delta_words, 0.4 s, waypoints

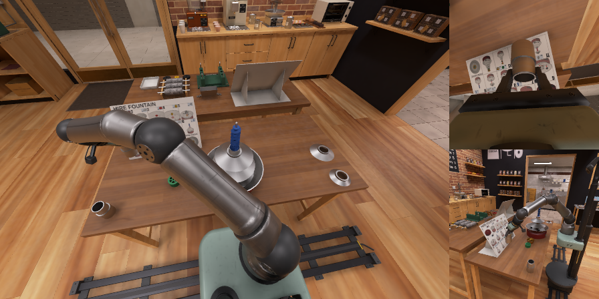R -459 512 457, 3 85 53, -100 -1 6, 46. Base. Camera 710, 0 77 64, 100 0 0

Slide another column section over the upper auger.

R right 128 up 78 near 15 cw 16 close 10 B500500500
